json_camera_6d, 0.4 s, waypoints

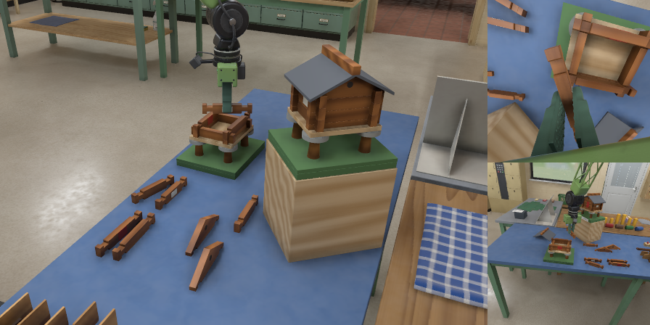R -44 -131 1261, -2 87 49, -5 -49 87, 13. Base. Camera 676, 2 -87 -49
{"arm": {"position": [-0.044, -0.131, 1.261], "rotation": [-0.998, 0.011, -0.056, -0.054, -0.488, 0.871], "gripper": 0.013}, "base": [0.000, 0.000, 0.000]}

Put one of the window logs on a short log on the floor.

{"arm": {"position": [-0.075, -0.142, 1.278], "rotation": [-0.933, -0.196, 0.302, 0.360, -0.448, 0.819], "gripper": 0.000}, "base": [0.000, 0.000, 0.000]}
